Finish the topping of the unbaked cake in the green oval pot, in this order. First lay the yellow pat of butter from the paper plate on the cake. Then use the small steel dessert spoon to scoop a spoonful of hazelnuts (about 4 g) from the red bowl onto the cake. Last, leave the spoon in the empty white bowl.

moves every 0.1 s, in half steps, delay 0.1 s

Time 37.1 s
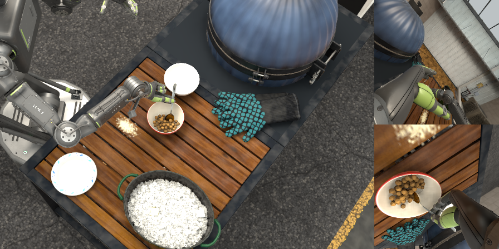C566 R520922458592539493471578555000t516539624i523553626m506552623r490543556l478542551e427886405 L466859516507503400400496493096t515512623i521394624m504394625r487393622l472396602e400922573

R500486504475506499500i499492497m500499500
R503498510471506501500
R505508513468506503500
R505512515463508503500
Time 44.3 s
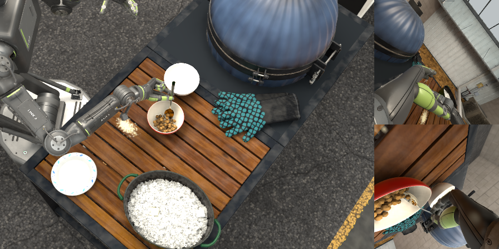C566 R519919460596526491493556582000t515538624i524551625m506552624r490543556l478542551e417891399 L466859516507503400400496493096t515512623i521394624m504394625r487393622l472396602e399922573

R506512508468494516500m500497499
R504512504470494515500
R504512498475494517500
R502510490480496514500
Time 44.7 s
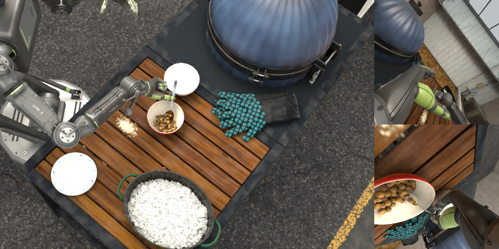C566 R521923461593535489481572567000t516539624i524551625m507553624r490543556l478542551e425886404 L467859516507503400400495493096t515512623i521394624m504394625r487393622l472396602e399922573

R498500483489502510500
R497490481500506504500
R499480485504508500500
R499476489504508498500
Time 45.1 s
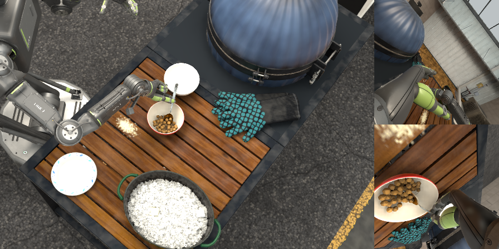C566 R521923458590540485477574563000t516538624i524552625m507552624r490543556l478542551e428883405 L466859516507503400400496493096t515512623i521394624m504394625r487393622l472396602e399922573

R500478496492508497500
R502486504481510498500
R505498513473508500500
R505508515467506501500
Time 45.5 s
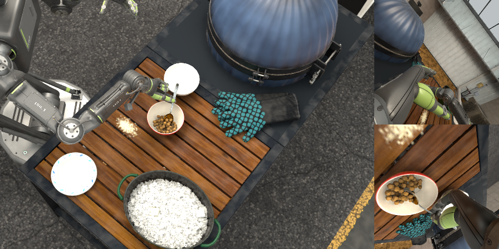C566 R521920457589538476482579558000t516538624i524552626m507552624r490543556l478542551e430882406 L466859516507503400400496493096t515512623i521394624m504394625r487393622l472396602e399922573

R505512515465506502500t500512496
R504512516466508504500
R502508513465506502500
R501506511464504500500
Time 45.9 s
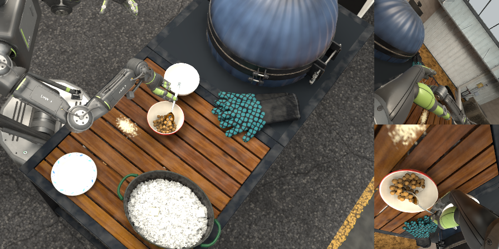C566 R523923460587532463482591537000t516538624i524552626m507552624r490543556l478542551e436881417 L467859516507503400400495493096t515512623i521394624m504394625r487393622l472396602e399922573

R500504509464504500500
R498502510467504501500
R497500508473502500500
R498498505481502498500
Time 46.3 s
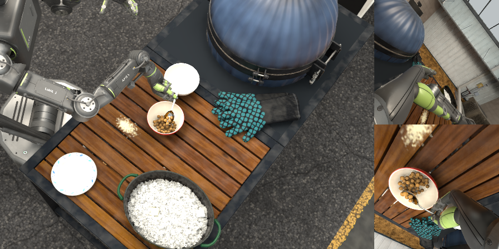C566 R523924462586522453482598513000t516538624i524552626m507552624r490543556l478542551e440880428 L467859516507503400400496493096t515512623i521394624m504394625r487393622l472396602e399922573

hold
hold
R499498498500500500500
hold
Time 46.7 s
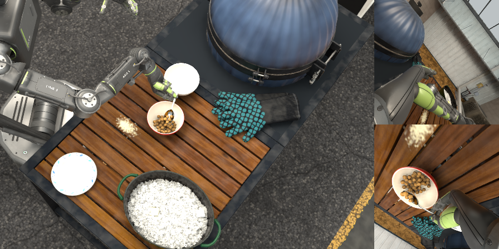C566 R523924462585518451483598507000t516538624i524552626m507552624r490543556l478542551e441879431 L466859516507503400400496493096t515512623i521394624m504394625r487393622l472396602e399922573

hold
hold
hold
hold
R497498499505500506500
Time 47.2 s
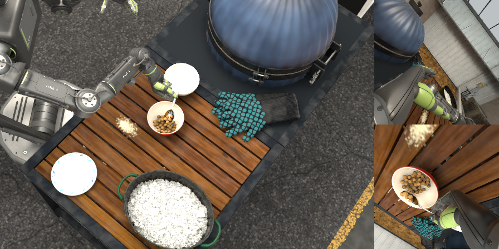C566 R523924462585519452483598507000t516538624i524552626m507552624r490543556l478542551e441879431 L467859516507503400400496493096t515512623i521394624m504394625r487393622l472396602e399922573

R497498499511500512500
R498496501515500517500
R496496502520500521500
R496496502521502523500
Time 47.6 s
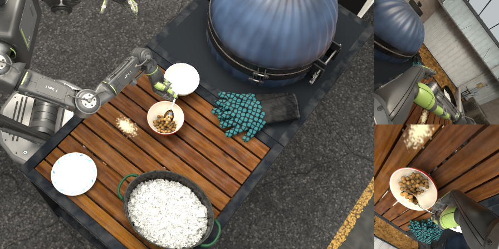C566 R523924463584529453475596514000t516539624i524552626m507552624r490543556l478542551e442878431 L467859516507503400400496493096t515512623i521394624m504394625r487393622l472396602e399922573

R498498501521502523500
R499496503520500521500
R499496503516498519500
R497496499513498516500
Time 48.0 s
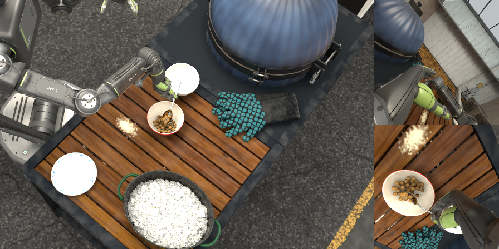C566 R523925463577549459459587529000t516539624i524552626m507552624r490543556l478542551e442877431 L467859516507503400400496493096t515512623i521394624m504394625r487393622l472396602e399922573

R498496496512496514500
R500496496509496513500
R498496496508496512500i498492496m499498499
R497496499507496510500
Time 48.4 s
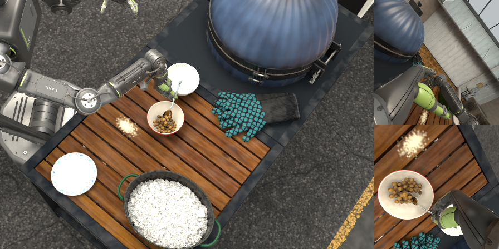C566 R523925463571561466449579535000t515539624i524552626m507552624r490543556l478542551e443875431 L466859516507503400400496493096t515512623i521394624m504394625r487393622l472396602e399922573

R498498496507496510500
hold
hold
R497496499500500500500
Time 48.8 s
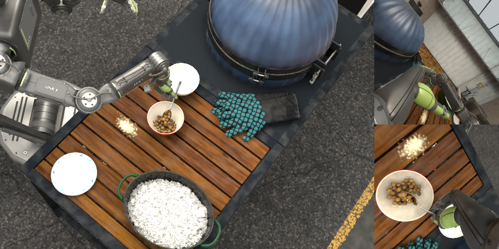C566 R522925463568567471443573537000t515539624i524551625m506552624r490543556l478542551e444874432 L467859516507503400400496493096t515512623i521394624m504394625r487393622l472396602e399922573

hold
hold
hold
R499496498504498503500
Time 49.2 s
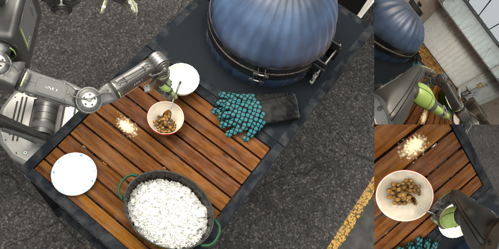C566 R522925464568568471443573537000t515539624i524551625m506552624r490543556l478542551e444874432 L466859516507503400400496493096t515512623i521394624m504394625r487393622l472396602e399922573

R498494496507496505500
R498492496508496507500
R498492496508496507500
R498492496508496507500
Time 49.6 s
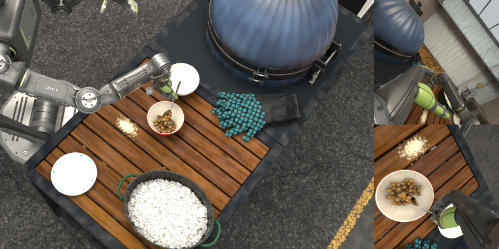C566 R522925463566572477439569540000t515539624i524551625m506553624r490543556l478542551e444873432 L467859516507503400400496493096t515512623i521394624m504394625r487393622l472396602e399922573

R498494496506496508500
R497496499504498504500
hold
R497498499
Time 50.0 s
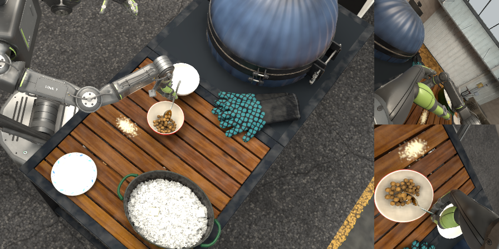C566 R522924463563575481436564541000t515539624i524551625m506553624r490543556l478542551e444872432 L467859516507503400400496493096t515512623i521394624m504394625r487393622l472396602e399922573

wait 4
R496498497
hold
hold
hold
R498494496505498502500
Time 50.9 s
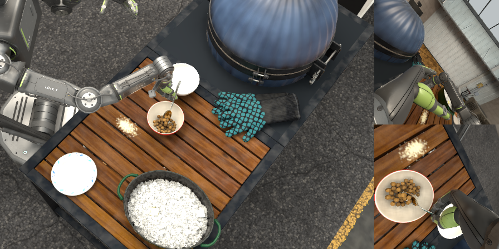C566 R522924463563575481436564541000t515539624i524551625m506553624r490543556l478542551e444873432 L466859516507503400400496493096t515512623i521394624m504394625r487393622l472396602e399922573

R497490495510496506500
R497488495512496505500
R498490496512496505500
R498494496508496503500
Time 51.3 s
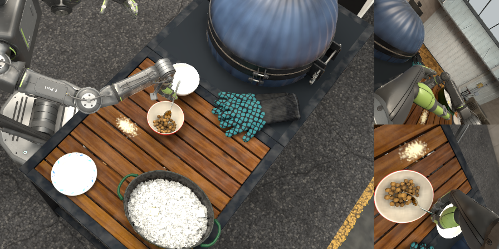C566 R522923462561578487433560544000t515539624i524551625m506553624r490543556l478542551e444872431 L467859516507503400400496493096t515512623i521394624m504394625r487393622l472396602e399922573

R497496499503498501500
hold
hold
R496494497505498502500
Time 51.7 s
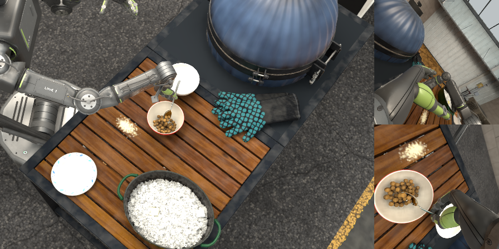C566 R522923462560579491431557544000t515539624i524551625m506553624r490543556l478542551e444872430 L467859516507503400400496493096t515512623i521394624m504394625r487393622l472396602e399922573

R497490495512496501500
R495490491513496503500
R496490493513496503500
R497492495
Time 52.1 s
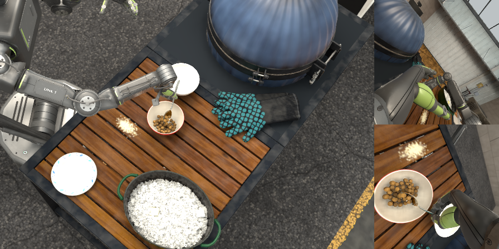C566 R522921462559580498429553546000t515539624i524551625m506553624r490543556l478542551e444872429 L466859516507503400400496493096t515512623i521394624m504394625r487393622l472396602e399922573

R497496499503500501500
hold
hold
R496494497504498500500
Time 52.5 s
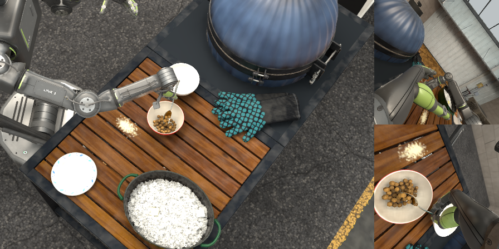C566 R522921461559581501429551548000t515539624i524551625m506553624r490543556l478542551e444872428 L466859516507503400400496493096t515512623i521394624m504394625r487393622l472396602e399922573

R495492494511498499500
R495492491513498498500
R496492493511498499500
R496492496506498499500
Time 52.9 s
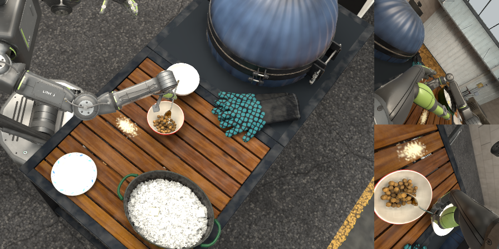C566 R521920460559580507428548550000t515539624i524551625m506553624r490543556l478542551e443873425 L466859516507503400400496493096t515512623i521394624m504394625r487393622l472396602e399922573

hold
hold
hold
hold
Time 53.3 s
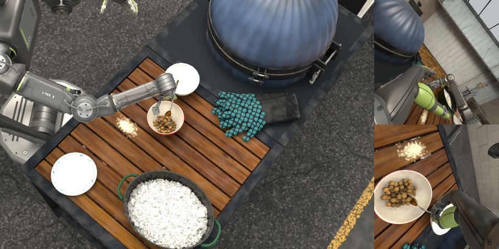C566 R521919460559580510428547551000t515539624i524551625m506553624r490543556l478542551e442873424 L466859516507503400400496493096t515512623i521394624m504394625r487393622l472396602e399922573

hold
hold
hold
Rm500496498
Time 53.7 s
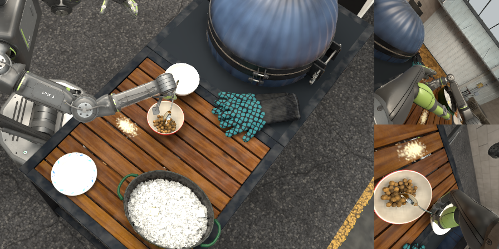C566 R521919460559580510428547551000t515539624i524551625m506553624r490543556l478542551e442873424 L466859516507503400400496493096t515512623i521394624m504394625r487393622l472396602e399922573

hold
hold
hold
hold
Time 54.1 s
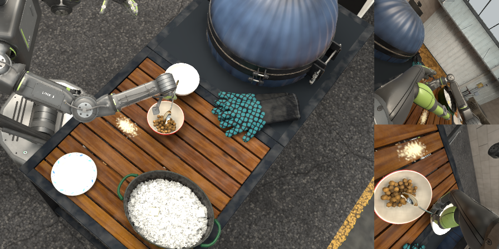C566 R521919460559580510428547551000t515539624i524551625m506553624r490543556l478542551e442873424 L466859516507503400400496493096t515512623i521394624m504394625r487393622l472396602e399922573

hold
hold
hold
hold
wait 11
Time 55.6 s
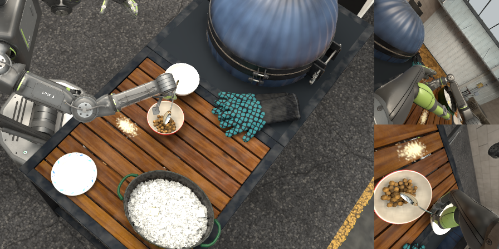C566 R521919460559580510428547551000t515539624i524551625m506553624r490543556l478542551e442873424 L466859516507503400400496493096t515512623i521394624m504394625r487393622l472396602e399922573

hold
hold
hold
hold
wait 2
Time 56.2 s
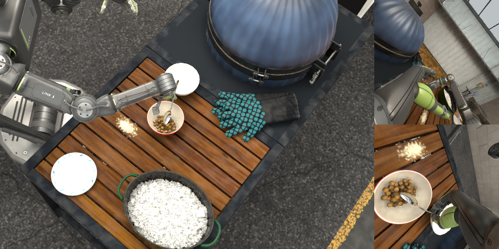C566 R521919460559580510428547551000t515539624i524551625m506553624r490543556l478542551e442873424 L466859516507503400400496493096t515512623i521394624m504394625r487393622l472396602e399922573

hold
hold
hold
hold
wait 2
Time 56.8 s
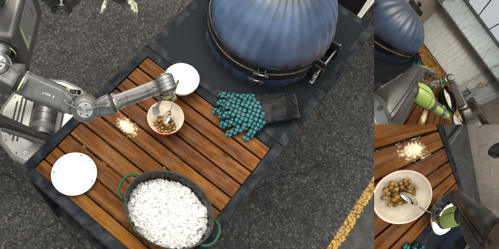C566 R521919460559580510428547551000t515539624i524551625m506553624r490543556l478542551e442873424 L466859516507503400400496493096t515512623i521394624m504394625r487393622l472396602e399922573

hold
hold
hold
hold
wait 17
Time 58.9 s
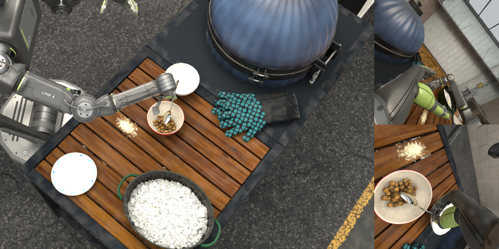C566 R521919460559580510428547551000t515539624i524551625m506553624r490543556l478542551e442873424 L466859516507503400400496493096t515512623i521394624m504394625r487393622l472396602e399922573

hold
hold
hold
hold
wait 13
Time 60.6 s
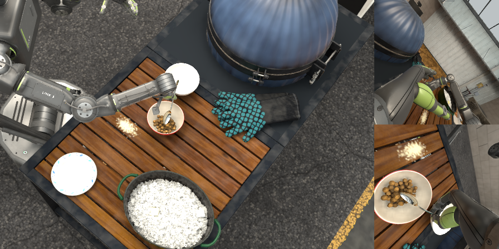C566 R521919460559580510428547551000t515539624i524551625m506553624r490543556l478542551e442873424 L466859516507503400400496493096t515512623i521394624m504394625r487393622l472396602e399922573

hold
hold
hold
hold
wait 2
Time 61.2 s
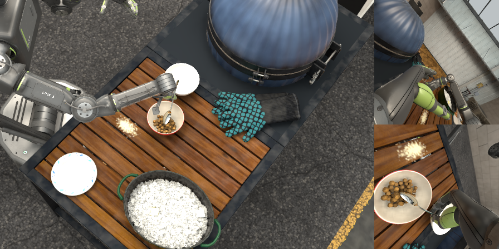C566 R521919460559580510428547551000t515539624i524551625m506553624r490543556l478542551e442873424 L466859516507503400400496493096t515512623i521394624m504394625r487393622l472396602e399922573

hold
hold
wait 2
R487490502495504503500
R473480505490510507500
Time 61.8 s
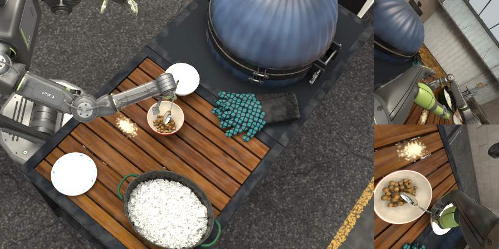C566 R521919460559580509428547551000t515539624i524551625m506553624r490543556l478542551e442873424 L467859516507503400400496493096t515512623i521394624m504394625r487393622l472396602e399922573

R454472507484520513500
R437472512478526518500
R425490516474530524500
R419516517472534530500e502506513
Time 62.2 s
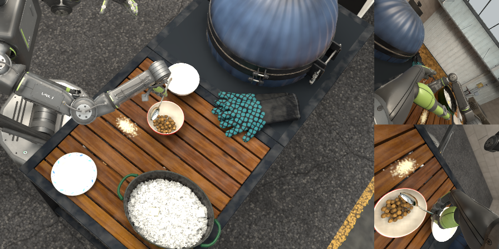C566 R510914462550586489431547555000t515539624i524551625m506553624r490543556l478542551e441873422 L466859516507503400400496493096t515512623i521394624m504394625r487393622l472396602e399922573

R416538516472538534500
R416548516475538535500e498520519
R421554513479534533500t502512496i498493498e498516514
R427552510482532531500e498510510
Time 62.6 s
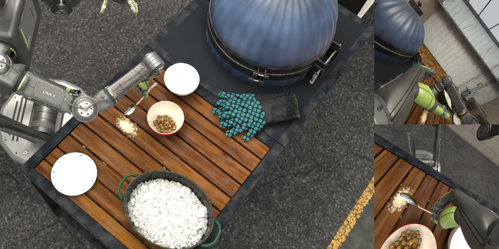C566 R491924464520590462436541565000t515539624i524551625m506553624r490543556l478542551e441876425 L467859516507502400400495493096t515512623i521394624m504394625r487393622l472396602e399922573

R441544507489526526500e500510509
R460534505492518520500
R477530503496510511500
R489530501500504504500
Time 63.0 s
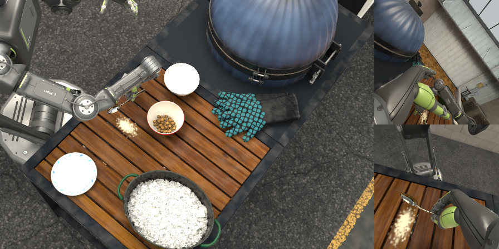C566 R479933466497588453441536572000t515538624i524551625m506552624r490543556l478542551e441879427 L466859516507503400400495493096t515512623i521394624m504394625r487393622l472396602e399922573

R496530500
R500528500
R500528500
R497526499
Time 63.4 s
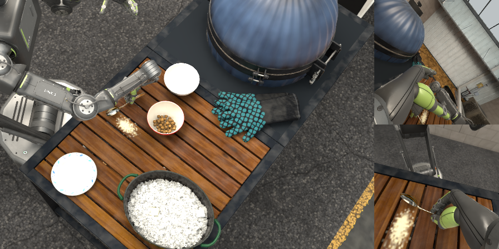C566 R478940466495588453441535573000t515538624i524551625m506552624r490543556l478542551e440882428 L466859516507503400400496493096t515512623i521394624m504394625r487393622l472396602e400922573

R497514499
hold
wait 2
R497498499t501506498i499496498m500498499
R496496500t499500500i500499500m500499500
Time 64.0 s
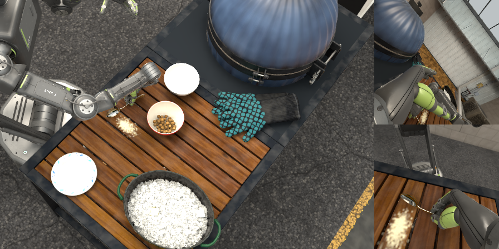C566 R478943466495588453441535573000t515538624i524551625m506552624r490543556l478542551e439884429 L466859516507503400400496493096t515512623i521394624m504394625r487393622l472396602e400922573

Rt500498500i500502500m500502500
R498494501t500496500i500504500m500505500
R498492501t500491499i500512500m500511500r500499502l500499501
R498490501t500490500i500515500m500509501r501497503l501497503
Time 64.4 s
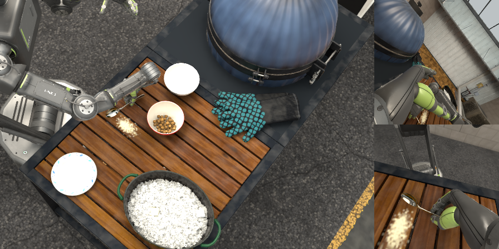C566 R478943466495588453441535573003t515536624i524553626m506554624r490543556l478542551e439884429 L466859516507503400400496493096t515512623i521394624m504394625r487393622l472396602e400922573

R497486499t500495500i500510499r500499505l500499504
R499480498i500503499m500502501r500499503l501499503
R499476498t500502500i500499500m500501501r500501505l500501504
R497476499r500499505l501499504
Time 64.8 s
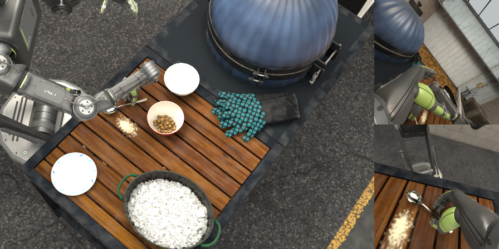C566 R478940466495588453441535573022t515528624i524566625m506563625r490541560l478540555e439883429 L466859516507503400400496493096t515512623i521394624m504394625r487393622l472396602e400922573

R497484499m500501500r500499505l501499504
Ri500499500
hold
hold
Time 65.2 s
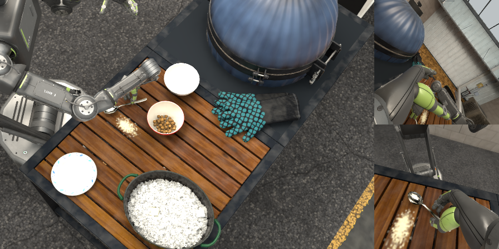C566 R478937466495588453441535573020t515529624i524565625m506564625r490540566l479539559e440882428 L466859516507503400400496493096t515512623i521394624m504394625r487393622l472396602e400922573

R498502501504506496500
R497504499511512490500
R498508496516518487500
R500510496520520486500
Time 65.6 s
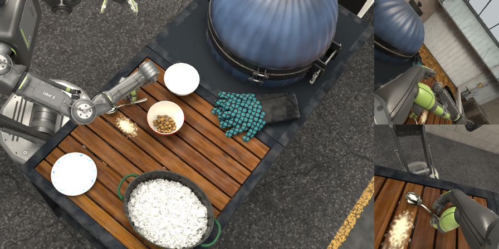C566 R478938466497591458447534578020t515530624i524564625m506564625r490540566l479539559e438883425 L467859516507502400400495493096t515512623i521394624m504394625r487393622l472396602e400922573

R499512498518516486500
R499514498511512490500
R498518501504506496500
R498520501502502499500
